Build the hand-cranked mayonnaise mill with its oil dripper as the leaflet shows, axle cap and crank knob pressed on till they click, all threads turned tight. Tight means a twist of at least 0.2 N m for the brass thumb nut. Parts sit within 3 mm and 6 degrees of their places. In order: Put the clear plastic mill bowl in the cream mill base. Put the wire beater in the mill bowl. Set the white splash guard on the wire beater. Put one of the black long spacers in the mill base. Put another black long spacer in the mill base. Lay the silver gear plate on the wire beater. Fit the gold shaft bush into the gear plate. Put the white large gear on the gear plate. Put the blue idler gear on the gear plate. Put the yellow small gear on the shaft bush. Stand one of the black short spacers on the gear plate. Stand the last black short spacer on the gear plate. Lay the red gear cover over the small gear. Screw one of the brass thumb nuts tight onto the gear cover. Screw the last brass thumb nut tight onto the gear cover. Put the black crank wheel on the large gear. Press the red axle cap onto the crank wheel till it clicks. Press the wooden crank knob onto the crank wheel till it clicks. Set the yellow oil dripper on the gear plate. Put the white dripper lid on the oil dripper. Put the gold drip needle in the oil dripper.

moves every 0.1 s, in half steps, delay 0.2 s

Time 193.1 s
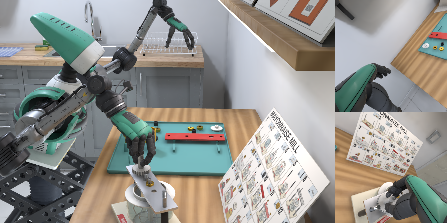C521 R478620476500600498588499452011t514534624i524560625m505559625r490543555l478542551e386620487 L512588707500600500408500540096t515512623i521394624m504394625r487393622l472396602e444608728

Rm501504500r500498507l501498506
Rr500499504l500499504
hold
Rr500500502l500500502
hold
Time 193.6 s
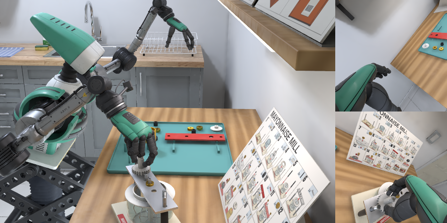C521 R478620476500600498588499452023t515528624i524565625m506566625r490541562l479540556e386620487 L512588707500600500408500540096t515512623i521394624m504394625r487393622l472396602e444608728

Rr500500502
Rr500500502l500500501
R499490499t500494500i500506500m500506500
R499472499
R499458511l501500501
R500454533
R497470559
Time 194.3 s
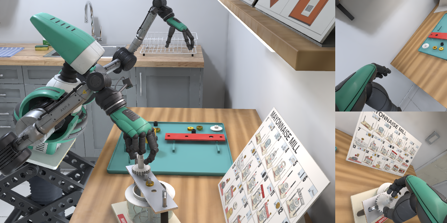C521 R477618476500600499588499452031t515524624i524570625m506570625r490541566l478540559e388620487 L512588706500600500408500540096t515512623i521394624m504394625r487393622l472396602e444608728

R495496588
R494516605501500501500
R494524610
R495524612
R495524612501498501500
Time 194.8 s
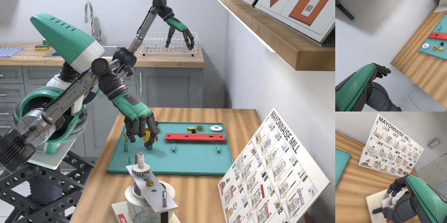C521 R477614496500600498588499452035t515522624i524571625m506572625r490541566l479540560e391618487 L512588707500600500408500540096t515512623i521394624m504394625r487393622l472396602e444608728

R495524612
R496522609503498500500
R496522609
R494524610e551474508
R494524610501498501500e560466516
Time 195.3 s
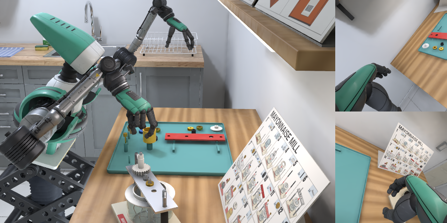C521 R476620524501600499588499453035t515522624i524571625m506572625r490541566l479540560e397615487 L512588707500600500408500540096t515512623i521394624m504394625r487393622l472396602e444608728

R494522610
R494524610
R497522610
R496522609e587460543
R493522609503498503500e576446552
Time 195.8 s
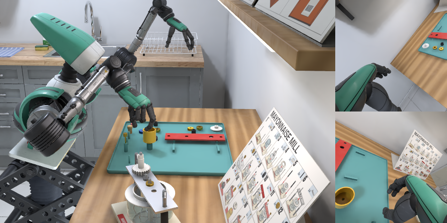C521 R475626552501600499588499453035t515522624i524571625m506572625r490541566l479540560e414608491 L512588707500600500408500540096t515512623i521394624m504394625r487393622l472396602e444608727

R494522610e562424563
R494524610e556418574
R494528607e559434581
R496536603e565458587
R495546599
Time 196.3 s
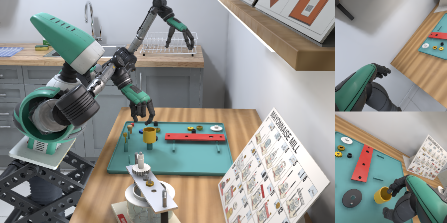C521 R473632580500600499589500454035t515522624i524571625m506572625r490541566l479540560e433592507 L512588707500600500408500540096t515512623i521394624m504394625r487393622l472396602e444608728

R495554596
R495554590503498500500
R496552582
R497542565e532502568
R497532548
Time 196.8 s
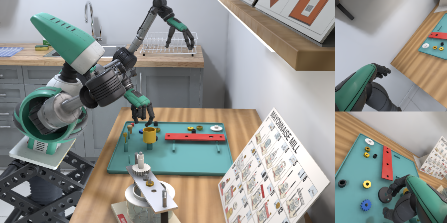C521 R473643603500600499589500454035t515522624i524571625m506572625r490541566l479540560e450586530 L512588707500600500408500540096t515512623i521394624m504394625r487393622l472396602e444608727

R498518528
hold
hold
hold
hold
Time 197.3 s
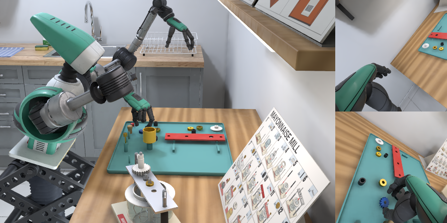C521 R472650614500600500589500455035t515522624i524571625m506572625r490541566l479540560e455587542 L512588707500600500408500540096t515512623i521394624m504394625r487393622l472396602e444608728

R500512500500502500500
R500526500500504500500
R500530500
R500524500
R500514500
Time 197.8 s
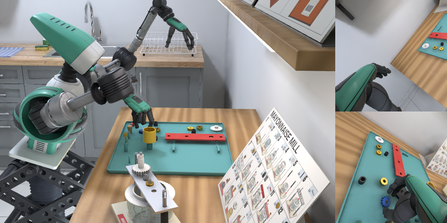C521 R472654614500600500588500453035t515522624i524571625m506572625r490541566l479540560e456588543 L512588707500600500408500540096t515512623i521394624m504394625r487393622l472396602e444608728

hold
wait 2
Rt500505500i500495500m500495500
hold
Ri500495500m500495500
Rt500504500i500495500m500495500
